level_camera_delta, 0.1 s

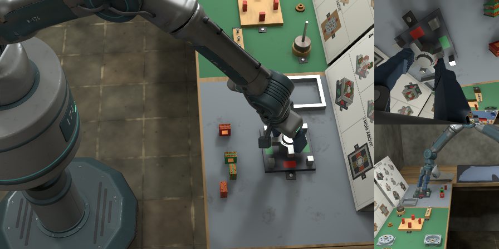R 186 1128 719, 20 95 22, -75 0 67, 49. Base. Camera 1184, -3 83 55, 100 4 0

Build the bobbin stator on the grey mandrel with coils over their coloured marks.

R500500500500500500510 B500500500
